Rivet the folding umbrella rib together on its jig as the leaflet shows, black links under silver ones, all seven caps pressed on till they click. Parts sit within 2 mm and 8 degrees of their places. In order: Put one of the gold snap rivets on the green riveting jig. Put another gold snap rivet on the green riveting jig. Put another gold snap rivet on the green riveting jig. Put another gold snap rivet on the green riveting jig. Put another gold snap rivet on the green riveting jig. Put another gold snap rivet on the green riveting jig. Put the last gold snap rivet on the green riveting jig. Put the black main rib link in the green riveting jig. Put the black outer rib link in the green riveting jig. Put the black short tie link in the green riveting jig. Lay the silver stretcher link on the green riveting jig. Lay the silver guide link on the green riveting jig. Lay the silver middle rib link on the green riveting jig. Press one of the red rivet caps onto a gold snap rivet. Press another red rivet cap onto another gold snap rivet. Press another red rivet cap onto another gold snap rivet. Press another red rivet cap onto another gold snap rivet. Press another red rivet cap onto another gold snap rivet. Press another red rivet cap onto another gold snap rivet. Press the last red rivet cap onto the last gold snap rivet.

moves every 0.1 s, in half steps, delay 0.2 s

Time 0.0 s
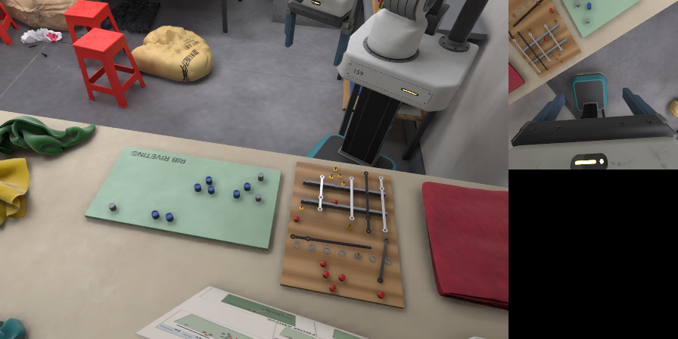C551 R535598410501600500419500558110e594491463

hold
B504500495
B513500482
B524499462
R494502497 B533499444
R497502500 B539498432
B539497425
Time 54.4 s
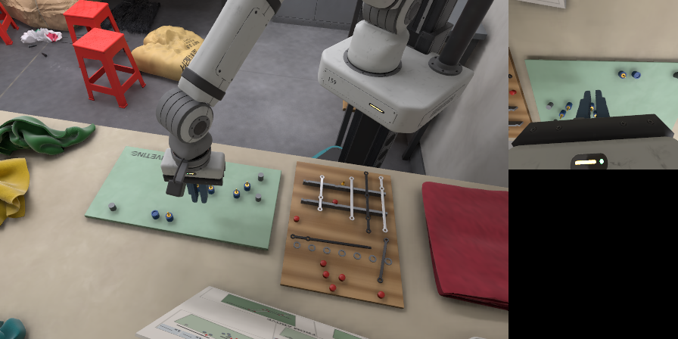C551 R483646349500600500400500503009e532530400

R596500529501484499500
R596498529500484500500
R597498530500484500500
R599500529501484499500
R597500527501482499500
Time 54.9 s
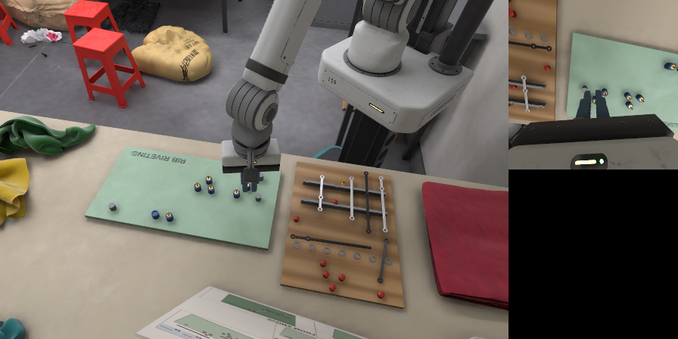C551 R510646357499600500401499487009e545517404

R594500528501482499500
R596498529499484499500
R597500527499484499500
R597500527501484499500
R594500528501484499500
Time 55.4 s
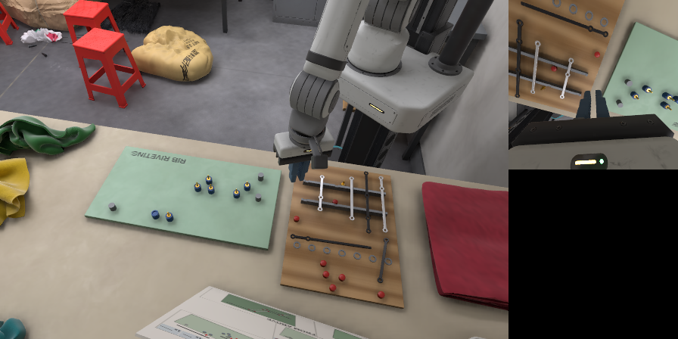C551 R536646364500600500404500472009e558509406

R592502528500482500500
R584508524500484500500
R564520519501486499500
R540528513500488497500
R519524506499492499500
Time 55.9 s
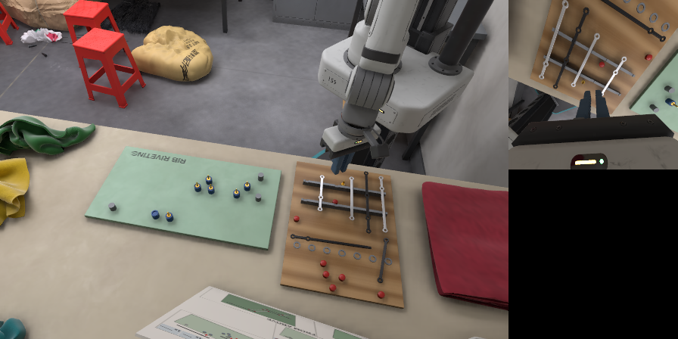C551 R556648370499600500409499459009e570505406

R509514503500496500500
R503506500500498500500
hold
hold
hold
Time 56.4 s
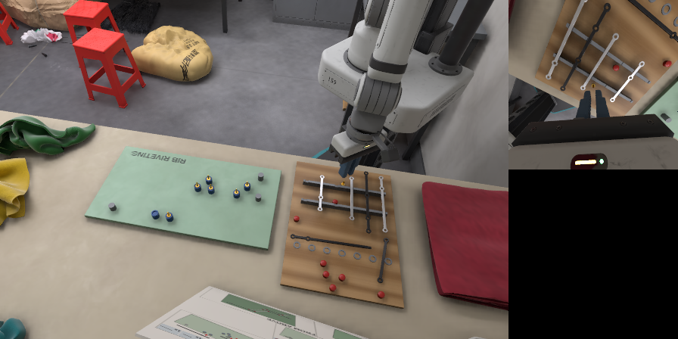C551 R559652371500600500411500455009e570507403

hold
R500522500
R497544500501500499500
R497540500
R500524500
R501510501
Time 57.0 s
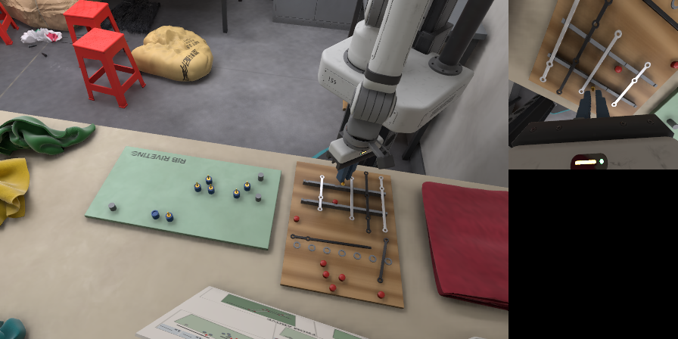C551 R558658371500600501411501455009e567511398

R500504500
R500502500
R501500501500500500491
hold
hold
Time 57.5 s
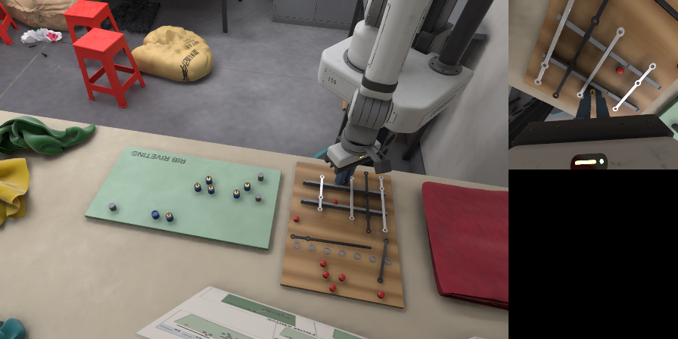C551 R559660371500600501411501455007e567513397

hold
hold
hold
R500484500
R499466499
R493446499
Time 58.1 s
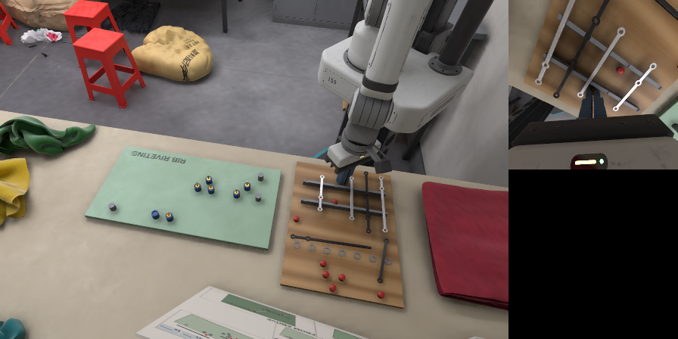C551 R559659371500600501411501455003e567512398

R479438497
R443452488
R410472479
R393490474
R390498474
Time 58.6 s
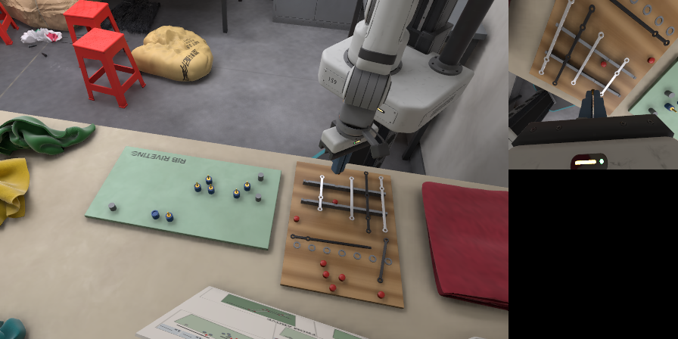C551 R547646368501600500411501455003e565506407

R392500476
R392500476
R390500474
R392500476
R392500476
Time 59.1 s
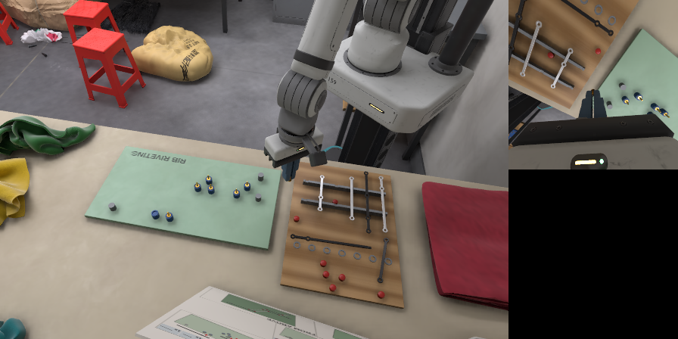C551 R518646361501600501411501455003e550513406

R393500474
R393500474
R393500474
R392498476
R392500476
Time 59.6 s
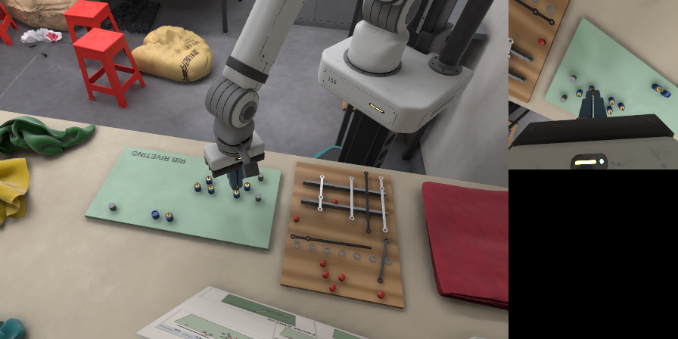C551 R488646355501600501411501455003e535524403

R392500476
R394500476500500503500
R401502477
R413506479
R433514484499500501500
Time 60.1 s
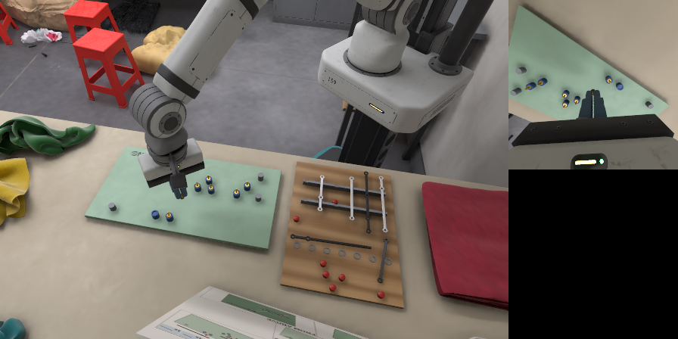C551 R457646348501600501411501455003e521542401

R454520490
R477518495
R491512497
R499506499
hold
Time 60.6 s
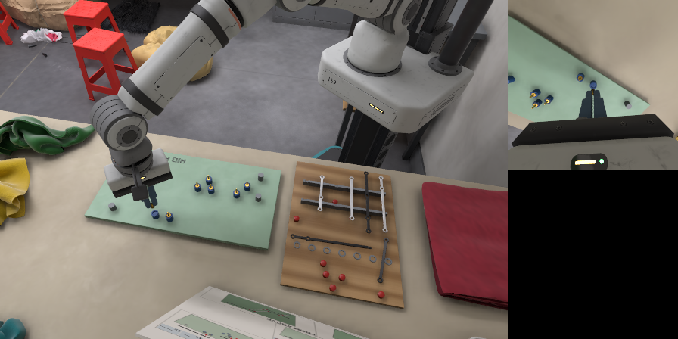C551 R449650346500600500411500455003e515554399

hold
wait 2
R500510500
R501522499499500499500
R501524499
R500518500
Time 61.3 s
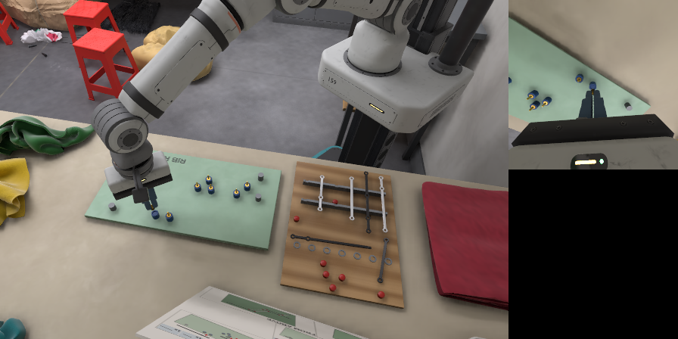C551 R449654345501600500411501455003e514556399

R501512501
R501508501
R500504500
hold
hold
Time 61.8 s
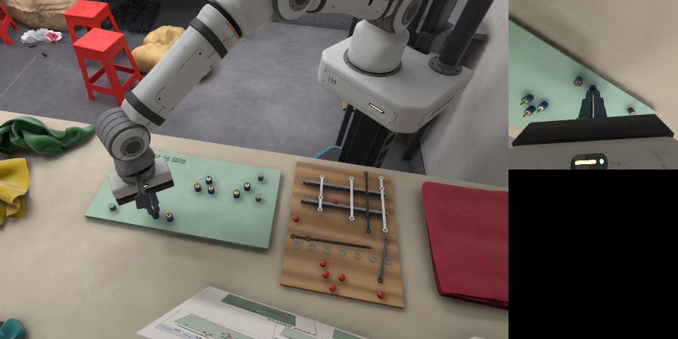C551 R449656346501600500411500455003e514558399

R500502500500500500511
hold
hold
hold
hold
hold
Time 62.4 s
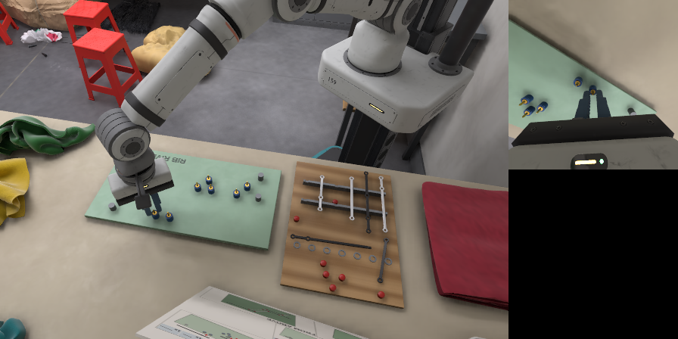C551 R449656346501600500411500455014e514558399

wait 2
R501482501
R504466501
R520454502500504500500
R541452503500508500500
R571466503500510500500
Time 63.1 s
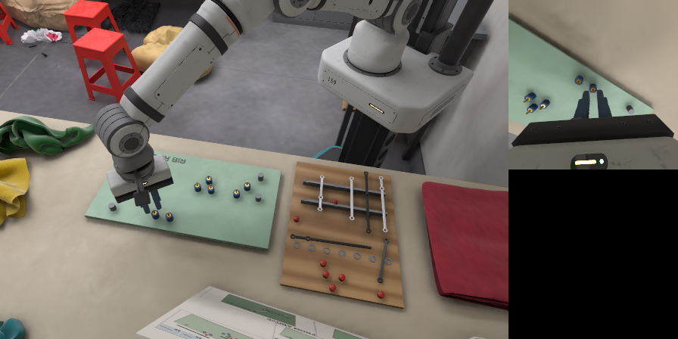C551 R450651346501600500410500456014e515553399

R595484506500512500500
R605496507500514500500
R606498509501516499500
R605498507501516499500
R606498506500514500500
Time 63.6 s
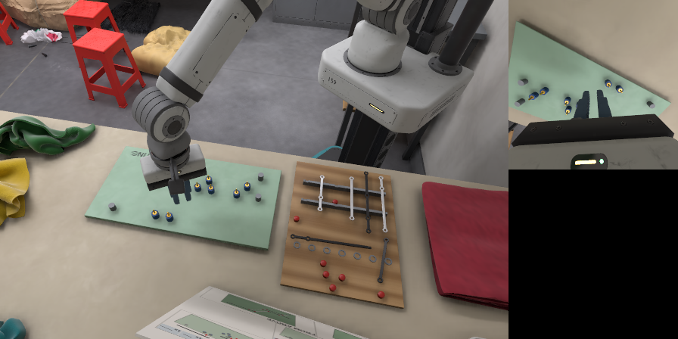C551 R475646347500600500405500467014e528533400

R608500507500514500500
R608500507501516499500
R605500507501516499500
R605500507499514499500
R605498507499514499500
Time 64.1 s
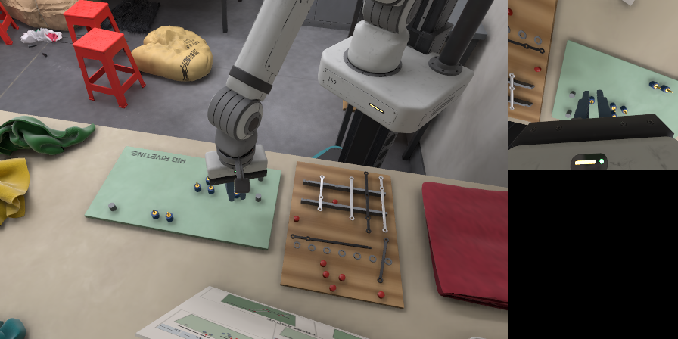C551 R501646349500600500402500480014e543521400

R606498506501516499500
R606500506501516499500
R608500507500514500500
R606500509499514499500
R606500509499514499500
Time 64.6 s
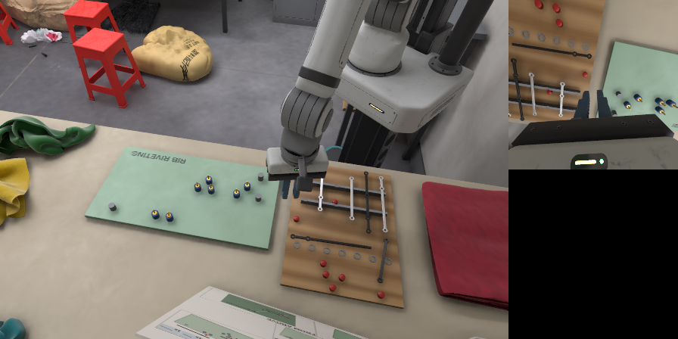C551 R532646351499600500400499496014e558513400

R605500507501514499500
R606500506501516499500
R599506505499516499500
R587514507499514499500
R561524505501512499500
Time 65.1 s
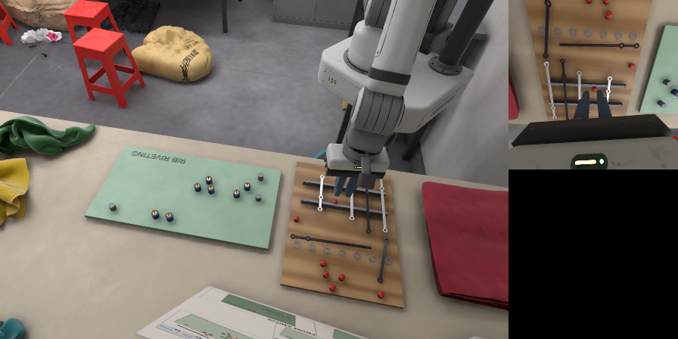C551 R561646352499600500401499510014e573509400

R537532501501510499500
R518528501500508497500
R507516501499504499500
R501506501500502500500
hold
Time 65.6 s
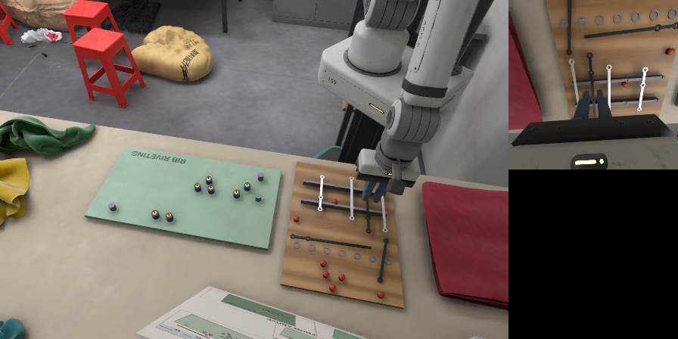C551 R570653353500600500402500518014e577512395

R499500499
hold
hold
hold
R499512501
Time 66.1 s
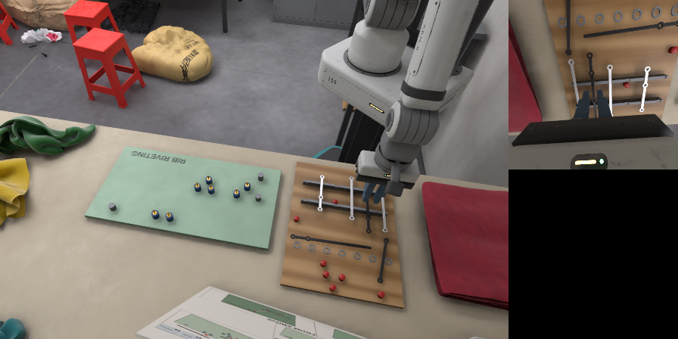C551 R570653353500600500402500519014e577512395

R499524501
R500524500
R500518500
R501510501
R500506500
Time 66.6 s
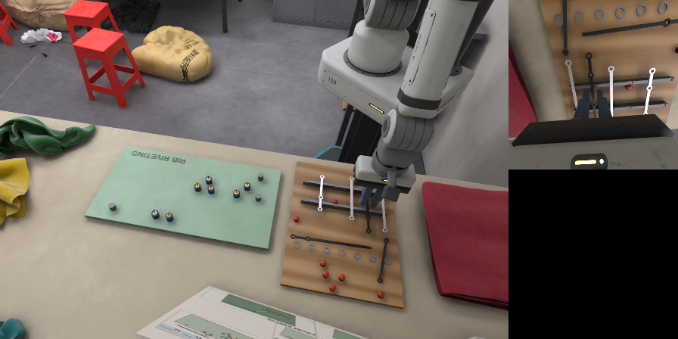C551 R570658353500600500402500519014e576515391

hold
hold
R500500500500500500486
hold
hold
hold
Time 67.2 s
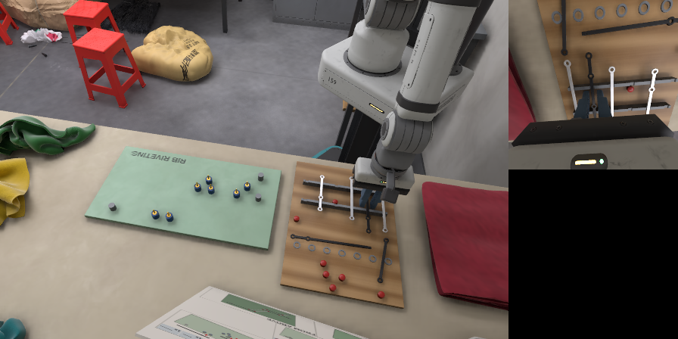C551 R570659353500600500402500519009e576515391

hold
hold
R500484500
R499466501500502500500
R489448503500510500500
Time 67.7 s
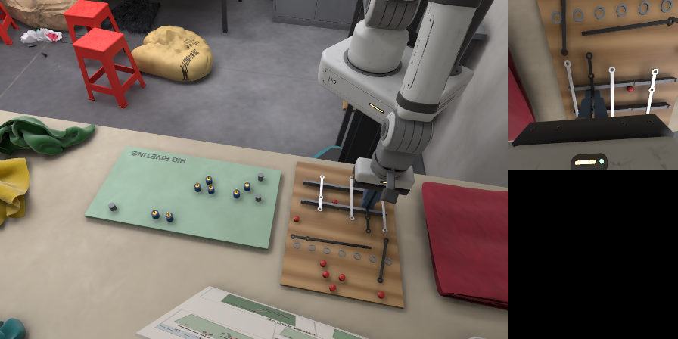C551 R570658353500600500402500519004e576515392

R473442502500522500500
R442456504500534500500
R414478507500544500500
R401492509500548500500
R400498508500550500500
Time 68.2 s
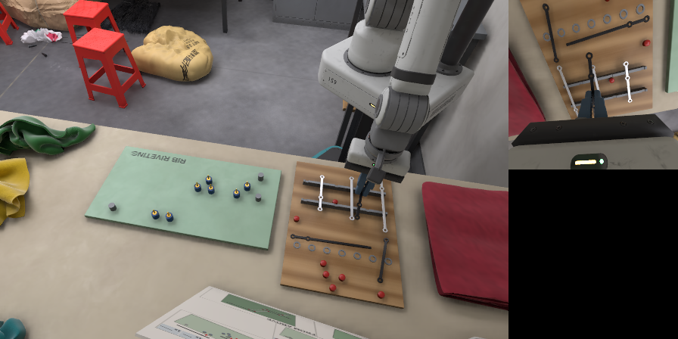C551 R556646355501600500411501546004e571508401

R400500508500550500500
R400500508501550501500
R400500508501548501500
R400500508500548503500
R400500508499550501500
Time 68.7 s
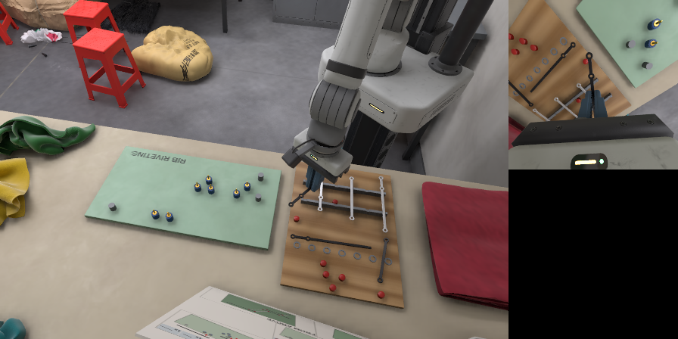C551 R531646357501600500438500578004e557511403

R401500509500550500500
R401500509501548501500
R401500509500548503500
R405502508499550501500
R412506506499548501500
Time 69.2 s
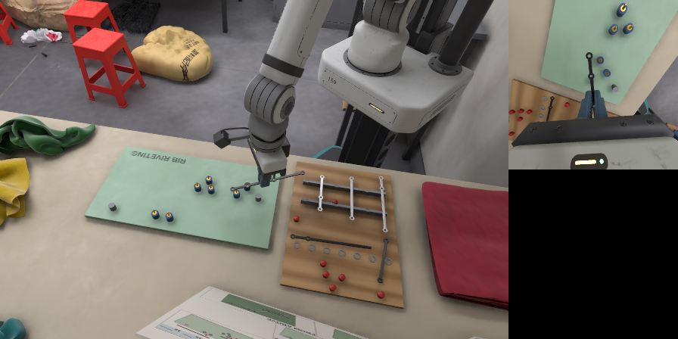C551 R504646359500600500480500598004e543517405

R432518505500542500500
R456526503501536501500
R479522502501524501500
R493512502499514501500
R499506501
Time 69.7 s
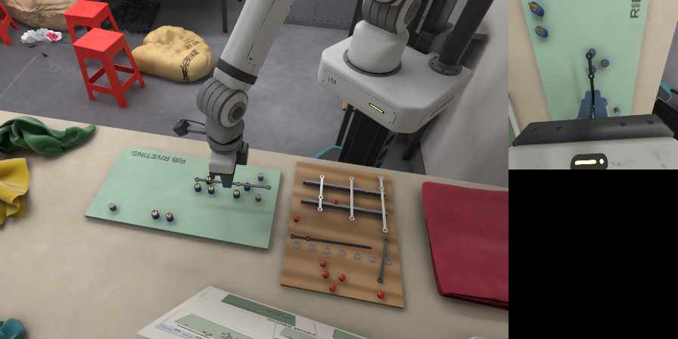C551 R489651360500600500517500599004e534524405

R500502500500502500500
hold
hold
hold
R501506499
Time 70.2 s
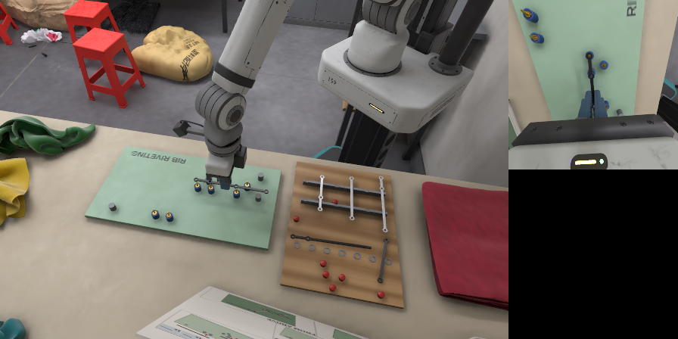C551 R488652360500600500519500598004e533525404

R501514499
R500516500
R500512500
R501510501
R501510501
R500512500
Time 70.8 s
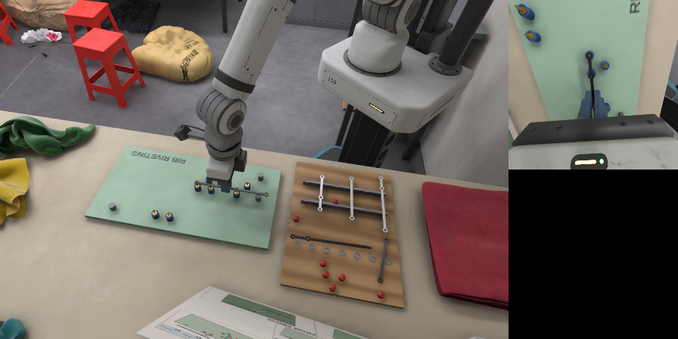C551 R489655360500600500519500598004e532527403

R500510500
hold
hold
hold
hold
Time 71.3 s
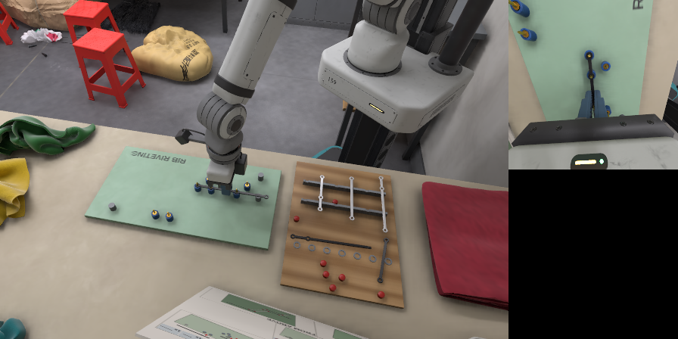C551 R489657360500600500519500598004e531528403

R500500500500500500510
R500500500500500500509
hold
R500500500
hold
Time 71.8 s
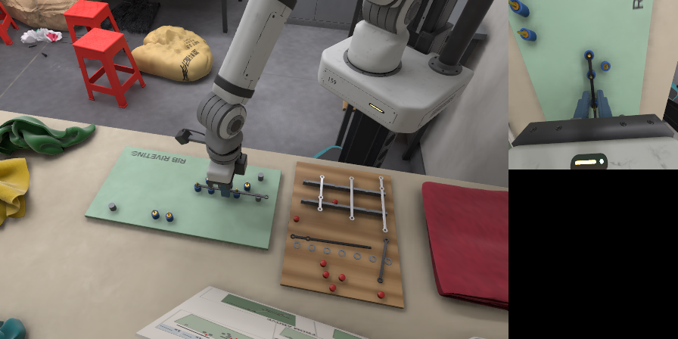C551 R489657360500600500519500598013e531528403

hold
R500484500
R503466500500498500500
R515452495500492500503
R533448487500484500500
R560462477500472500500
R582482467501464499497
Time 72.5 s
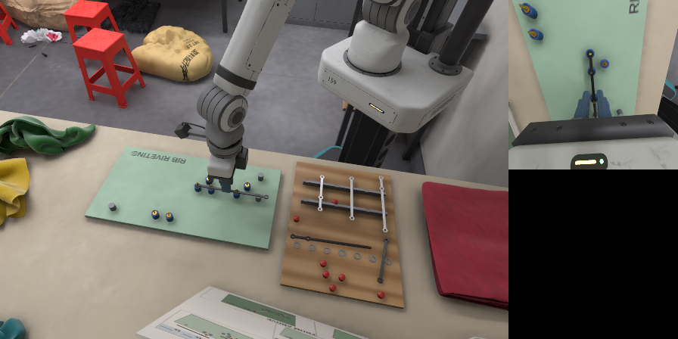C551 R491649359500600500515500599013e536522405

R595496462501462499500
R595500462500462500500
R595498462500462500500
R595498462500462500500
R595500462499462499500
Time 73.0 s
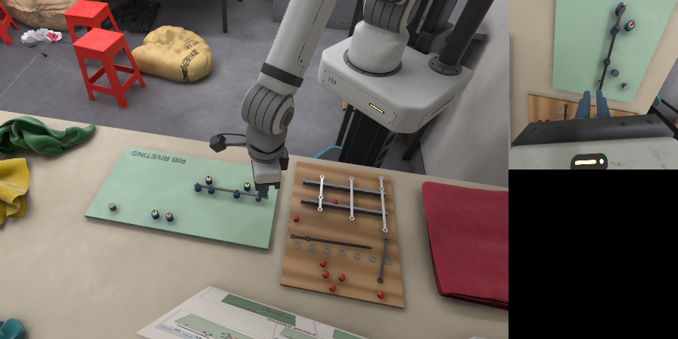C551 R513646350500600500481500598011e550517400

R595500462499460499500
R593500461500462500500
R595500462500462500500
R595500462501462499500
R593498464501462499500
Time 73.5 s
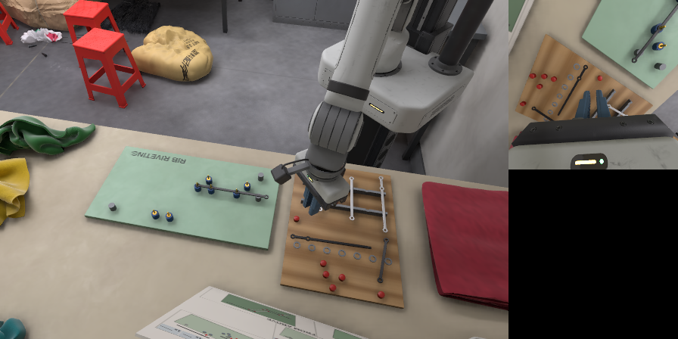C551 R539646339499600500448500585011e563516394

R595500462499462499500
R593502464499462499500
R586510466500462500500
R575524469500462500500
R552536480499466499500
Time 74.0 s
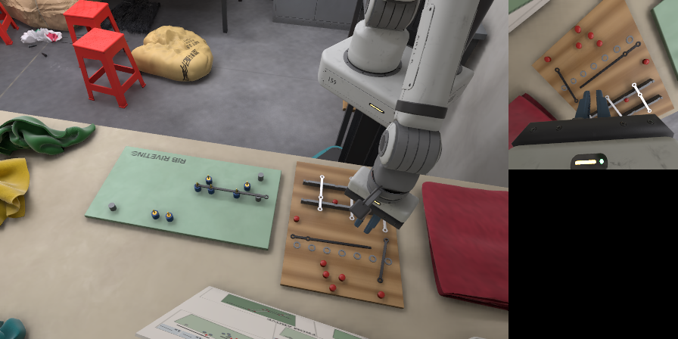C551 R564646329500600500421500561011e576518388

R529540489499472499500
R511530497500480500500
R504516498500488500500
R500506500
hold
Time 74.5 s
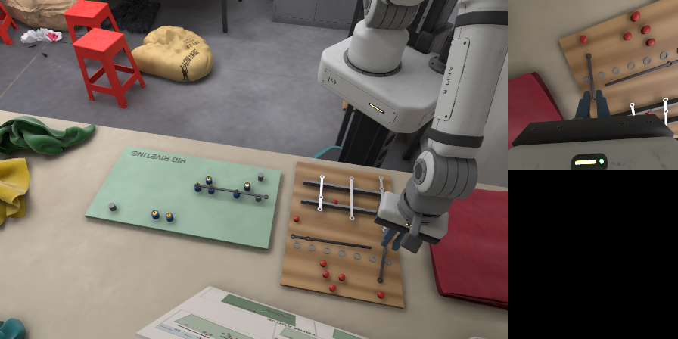C551 R574655325499600500408499538011e580523382

hold
hold
hold
R500484500
R497468500500498500500
R493464502500486500500
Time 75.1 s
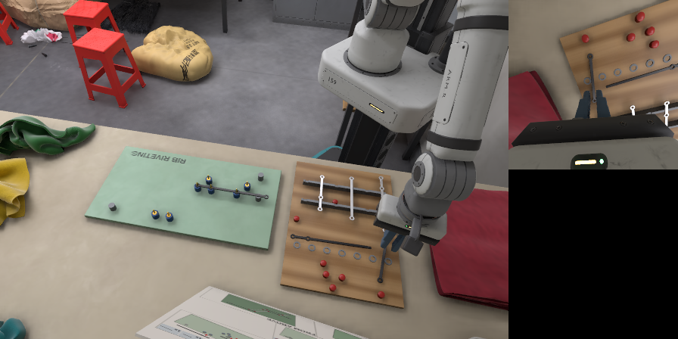C551 R574654325500600500407500537011e580523383

R486468503500472500500
R475476504500456500500
R468484505500442500500
R463492507500436500500
R463494507501436501500
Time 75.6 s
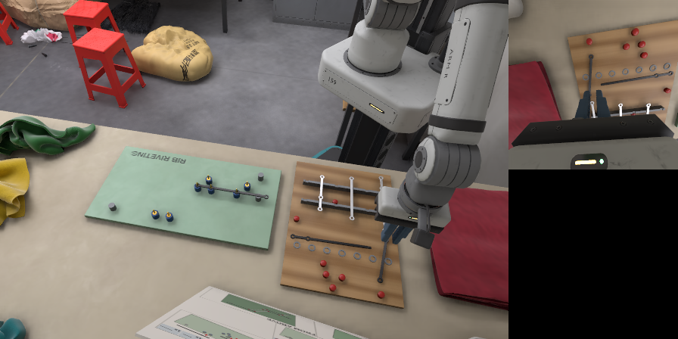C551 R570647326500600500401500512011e578518387

R462498506501436501500
R462500506500436500500
R461500507500436500500
R462500509501436501500
R463504507501436501500
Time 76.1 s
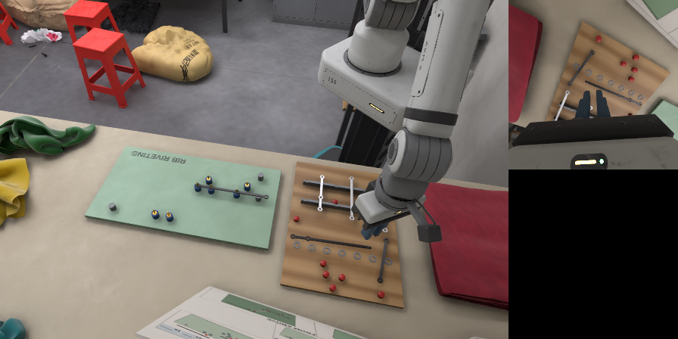C551 R560646328500600500411500454011e572518389

R465510506500434500500
R466516504500434500500
R472522504500438500500
R480530504500444500500
R486532503499452501500
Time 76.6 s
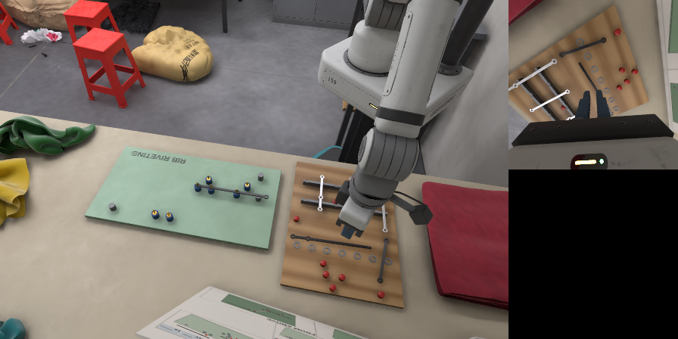C551 R550649330500600500459500409011e567521388

R493524502499468501500
R499516501500482500500
R500506500500492500500
hold
hold
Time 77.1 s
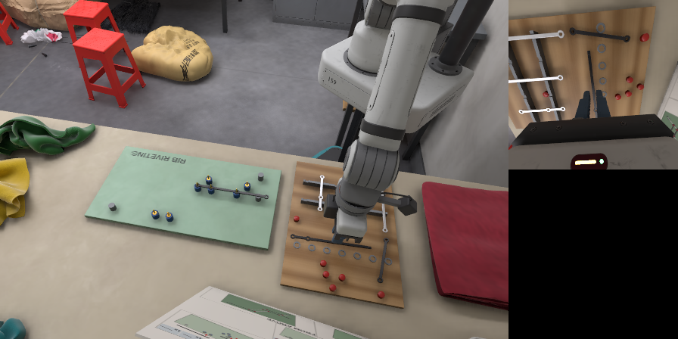C551 R548655330500600500485500401011e565524385

hold
hold
R501514499
R501528499
R500530500
R501520501
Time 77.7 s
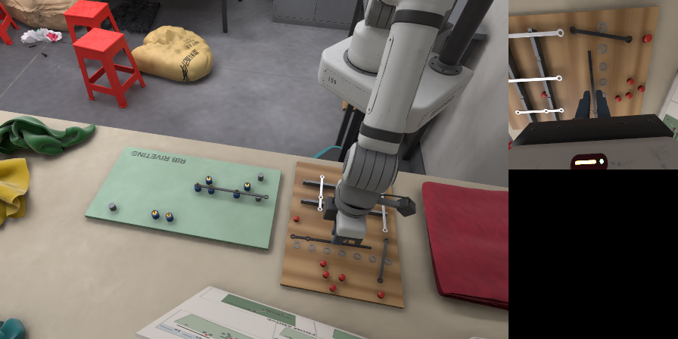C551 R548659330500600500485500401011e565526384

R501510501
R501506501
hold
hold
R500498500501500499489
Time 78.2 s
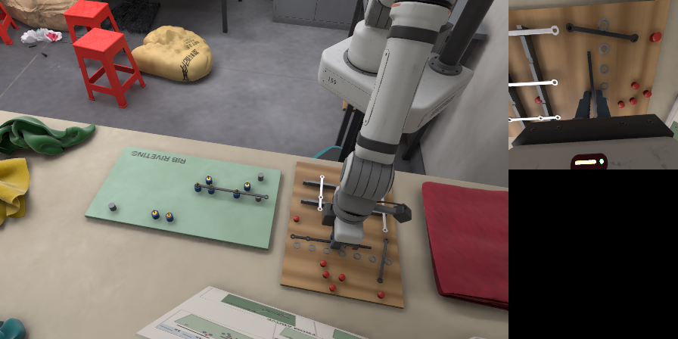C551 R548661330500600500485500401011e564528382

hold
hold
R500500500
hold
hold
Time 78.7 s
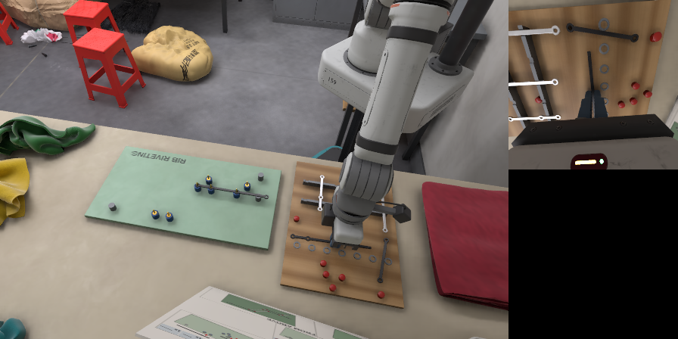C551 R548661330501600500485501401004e564528382

R500484500
R499466501499502501500
R493446502499514501500
R485436502500530500500
R456446506501548499500
R430464511501560499500
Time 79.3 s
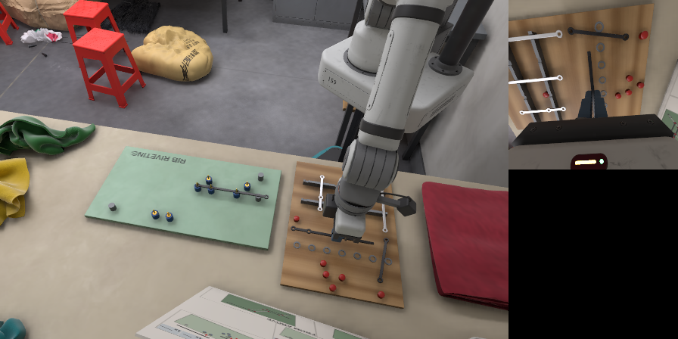C551 R546649330500600500469500405004e565521388

R414482513500566500500
R410494512500568500500
R409500513500568500500
R409500513500568503500
R410500515500568503500
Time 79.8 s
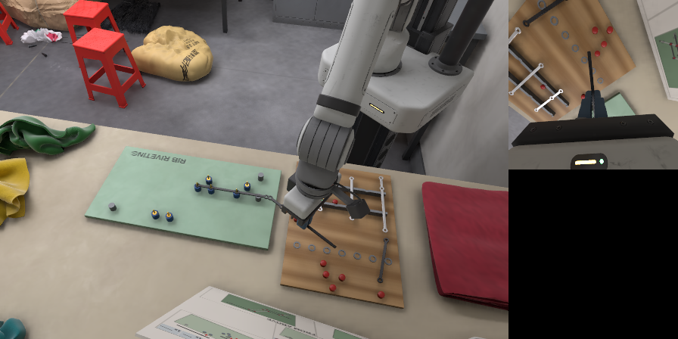C551 R524646333501600500423501436004e554522392

R411500513500566500500
R409500513500566500500
R409500513500568500500
R411500513499568501500
R411500513499568501500
